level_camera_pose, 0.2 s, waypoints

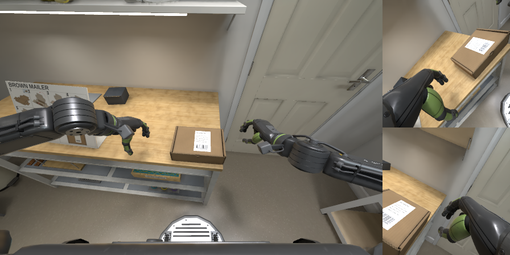R 218 409 327, -28 88 38, 1 -39 92, 26, tips 15 26 125, 23 67 125, 7 67 125, -10 40 66, -21 39 60. L -194 385 273, -2 100 -7, -34 -8 -94, 73, tips 15 -3 124, 23 -91 125, 6 -91 125, -10 -40 66, -21 -39 60. Base. Head 0 48. Camera 1425, 0 74 67, 100 0 0
R555602332472588538501461592026t500500500i500500500m500500500r500500500l500500500 L451596318498600493466492406073t500500500i500500500m500500500r500500500l500500500 B500500500 E500500

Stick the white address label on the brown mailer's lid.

R556601333472589536501463593056t500481500i500520500m500519500r500500499 L451596318498600493466492406074
